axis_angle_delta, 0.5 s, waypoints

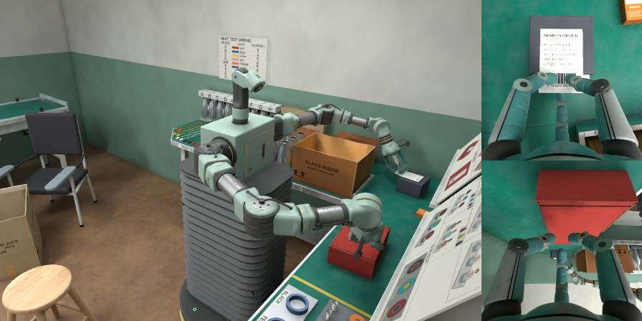R 584 -55 130, -2 62 -79, -88 35 30, 24, tips 0 -20 146, 17 10 146, -17 10 147. L 535 652 87, 58 -10 -81, 26 -92 29, 17, tips 0 15 147, 15 -9 147, -15 -8 147. Base. Camera 756 -1010 801, -53 74 -41, 81 59 1

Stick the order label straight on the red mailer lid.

right position: 0.0 0.0 0.0; rotation: 0.87 -0.47 -0.10 0.1; gripper: 2.4; thumb: 0.0 -0.1 0.0; index: 0.0 0.0 0.0; middle: 0.0 0.0 0.0
left position: 0.0 0.0 0.0; gripper: 0.0; thumb: 0.0 -1.0 0.0; index: -0.5 0.2 0.0; middle: 0.2 0.0 0.0
base: 0.0 0.0 0.0
